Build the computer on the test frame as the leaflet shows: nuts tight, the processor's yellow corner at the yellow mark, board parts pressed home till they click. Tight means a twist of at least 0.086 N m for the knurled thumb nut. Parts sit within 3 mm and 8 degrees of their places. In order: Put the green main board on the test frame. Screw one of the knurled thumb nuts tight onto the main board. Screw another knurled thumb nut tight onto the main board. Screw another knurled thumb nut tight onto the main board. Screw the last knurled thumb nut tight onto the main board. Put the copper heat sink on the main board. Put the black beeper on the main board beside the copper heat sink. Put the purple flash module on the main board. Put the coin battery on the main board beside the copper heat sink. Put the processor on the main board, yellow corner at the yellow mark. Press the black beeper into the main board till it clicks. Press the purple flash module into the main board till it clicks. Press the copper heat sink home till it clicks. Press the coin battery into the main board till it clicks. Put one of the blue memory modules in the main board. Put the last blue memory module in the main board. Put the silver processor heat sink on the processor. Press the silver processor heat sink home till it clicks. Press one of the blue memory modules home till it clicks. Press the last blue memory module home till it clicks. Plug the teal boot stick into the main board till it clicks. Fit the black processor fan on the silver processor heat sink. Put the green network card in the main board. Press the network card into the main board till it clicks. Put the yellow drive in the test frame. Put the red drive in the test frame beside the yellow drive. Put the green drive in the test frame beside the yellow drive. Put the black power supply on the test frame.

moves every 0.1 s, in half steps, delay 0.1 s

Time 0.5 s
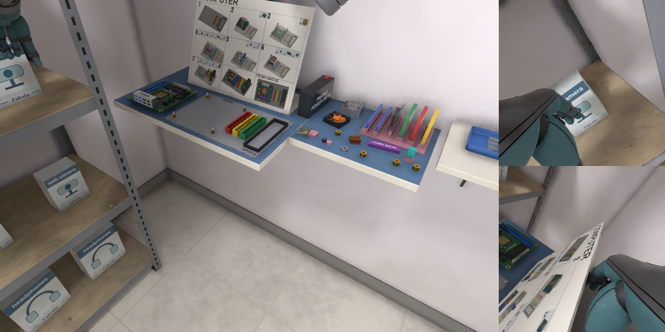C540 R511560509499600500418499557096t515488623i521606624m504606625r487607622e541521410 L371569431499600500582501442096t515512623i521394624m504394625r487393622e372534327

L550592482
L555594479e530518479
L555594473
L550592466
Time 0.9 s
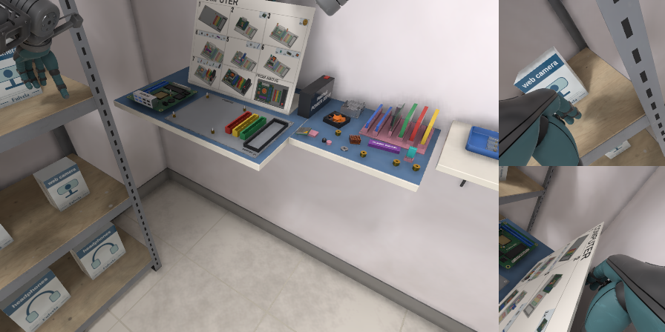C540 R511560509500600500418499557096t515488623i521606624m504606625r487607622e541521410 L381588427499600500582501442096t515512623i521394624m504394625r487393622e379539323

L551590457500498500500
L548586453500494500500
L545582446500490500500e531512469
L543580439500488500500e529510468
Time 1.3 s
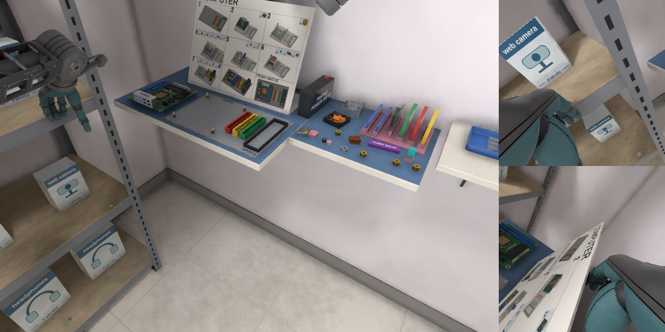C540 R511560509500600500418500557096t515488623i521606624m504606625r487607622e541521410 L391606417499600500584501445096t515512623i521394624m504394625r487393622e386542316

L541576432500486500500e532510465
L540574428501484498500e535510462
L539572423501484498500e533508461
L536570418500484500500e531506461
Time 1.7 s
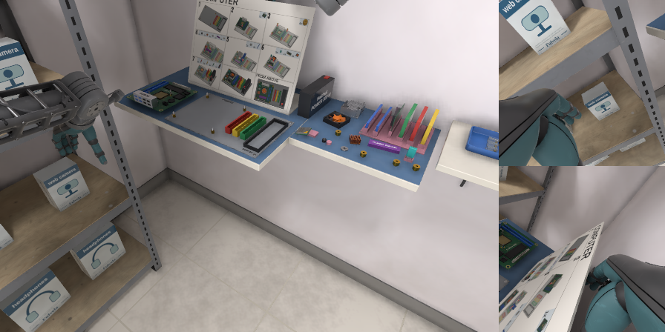C540 R511560509499600500418499557096t515488623i521606624m504606625r487607622e541521410 L399622402500600500589500455096t515512623i521394624m504394625r487393622e393544309

L535568416500484500500e531504463
L535570416500484500500e531502467
L536570417500486500500e534500474
L536570417498486499500e535500478
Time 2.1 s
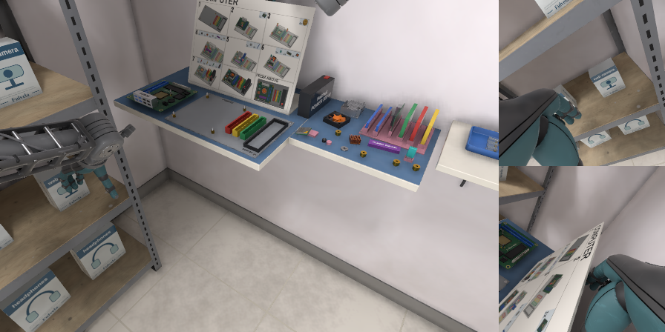C540 R511560509499600500418499557096t515488623i521606624m504606625r487607622e541521410 L407637385499600501594501465096t515512623i521394624m504394625r487393622e400544301

L536570417498484499500e536502483
L536570418500484500500e536504489
L536568417500484500500e537502493
L536568417500486500500e539500500
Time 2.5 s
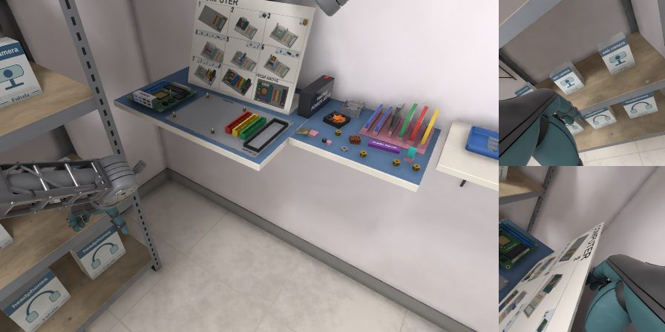C540 R511560509499600500418499557096t515488623i521606624m504606625r487607622e541521410 L414651368500600500597500476096t515512623i521394624m504394625r487393622e407545299

L536568418500486500500e541502509
L535566422500486500500
L529556431500486500500
L523544444498490499500
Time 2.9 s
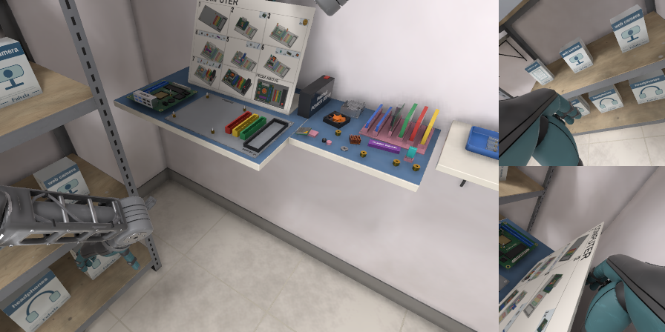C540 R511560509500600500418499557096t515488623i521606624m504606625r487607622e541521410 L421665351500600500599500486096t515512623i521394624m504394625r487393622e416545302

L513528466498494499500
L506512485
hold
hold
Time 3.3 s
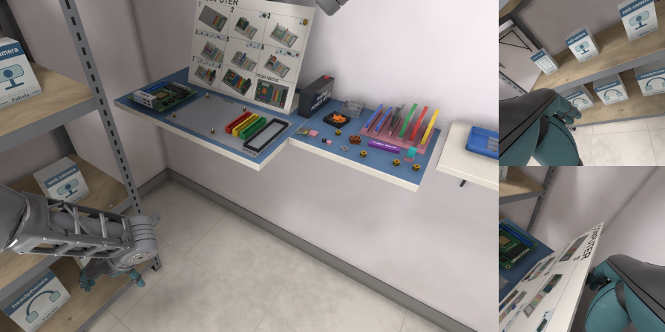C540 R511560509499600500418499557096t515488623i521606624m504606625r487607622e541521410 L423669347500600500599500488096t515512623i521394624m504394625r487393622e419545304

hold
B500500496
B500501485
B500503470
L500500500 B500505455
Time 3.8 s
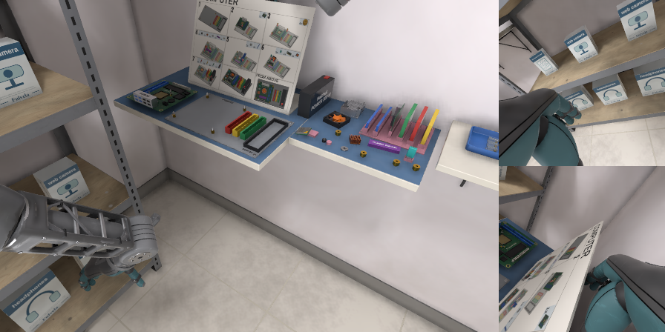C540 R515560508500600500420499559096t515488623i521606624m504606625r487607622e543521406 L423669348500600500599500485096t515512623i521394624m504394625r487393622e416545305

B500506443
B499507433
B499508427
B499508424
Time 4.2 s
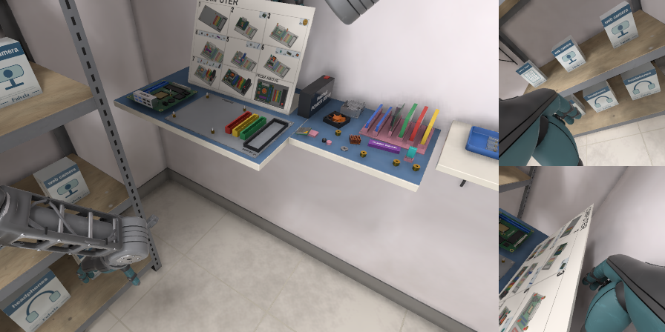C540 R538559493499600500431499572096t515488623i521606624m504606625r487607622e549521386 L420669351500600500595500469096t515512623i521394624m504394625r487393622e406545311

B498507426
B498507430
B498506438
B498505449
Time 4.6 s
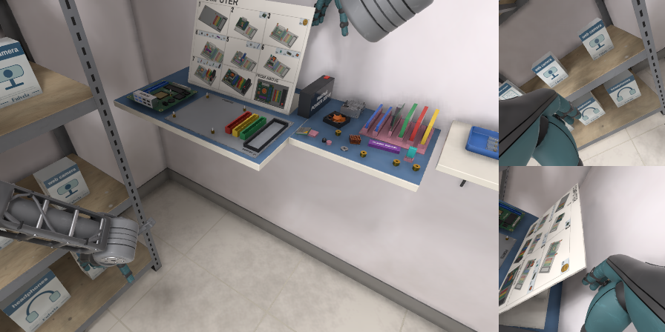C540 R563559470500600501448499585096t515488623i521606624m504606625r487607622e551521364 L418669356500600500586500450096t515512623i521394624m504394625r487393622e396545319

B498503462
B499502477
hold
hold
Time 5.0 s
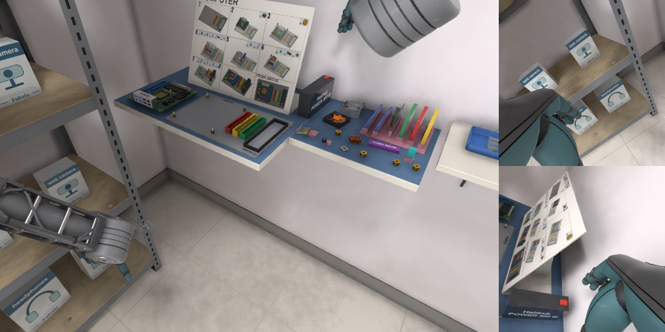C540 R574560457500600501456499590096t515488623i521606624m504606625r487607622e551521355 L418669358500600500581500441096t515512623i521394624m504394625r487393622e393545322

hold
hold
hold
hold
hold
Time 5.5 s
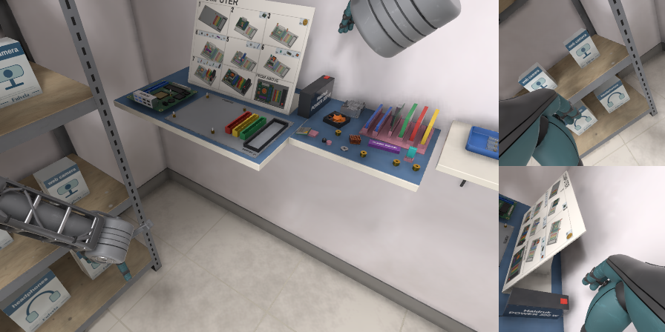C540 R573560457500600500456499590096t515488623i521606624m504606625r487607622e552521356 L417669358500600500581500442096t515512623i521394624m504394625r487393622e393545322

R500502500 L500502500
R500514500e500514500 L500512500e500512500
R500530500e500530500 L500530500e498530499
R500544500e500544500 L500544500e502544501
R500548500e500546500 L500550500e507546504
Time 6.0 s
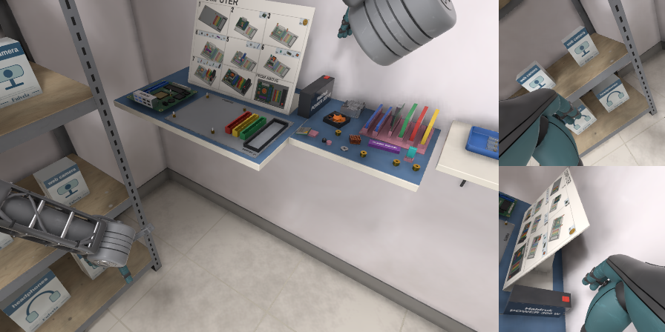C540 R573565457500600500456500590096t515488623i521606624m504606625r487607622e551526355 L417674358500600500581500441096t515512623i521394624m504394625r487393622e394550323

R500546500e500544500 L502548501e505544503
R500536500e502542501 L500538500e491544494
R498520499e502528501 L498520499e487528493
R500506500
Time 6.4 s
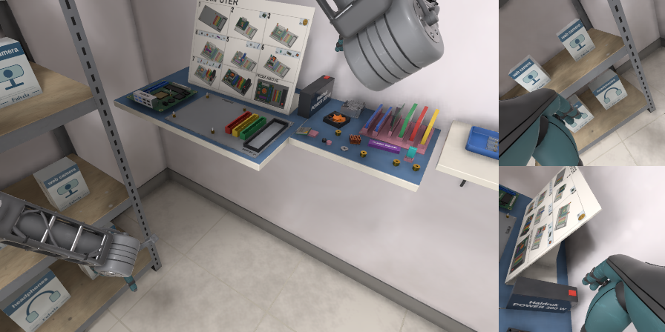C540 R573573457500600500456499590096t515488623i521606624m504606625r487607622e552535355 L417682358500600500581500442096t515512623i521394624m504394625r487393622e393559322

hold
hold
hold
R498494499t500502501i500498501m500498500r500498500 L500500500
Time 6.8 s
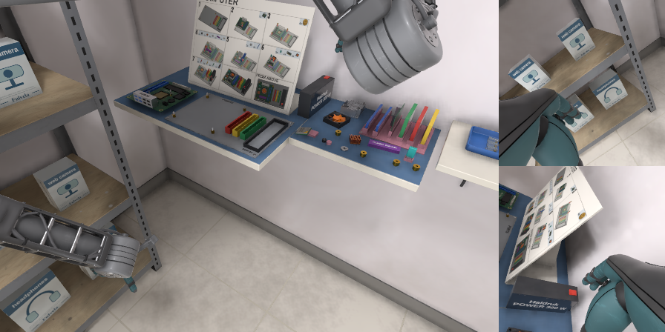C540 R573573457500600500456499590096t515488623i521606624m504606625r487607622e551535356 L417682358500600500581500442096t515512623i521394624m504394625r487393622e393558322

R498482499t500512501i500488501m500488500r500488500
R488464499500496500500t500511501
R472448497500490500500t500513500i500488500m500488500r500489500
R441432495500478500500t500511500i500489500m500488500r500488500
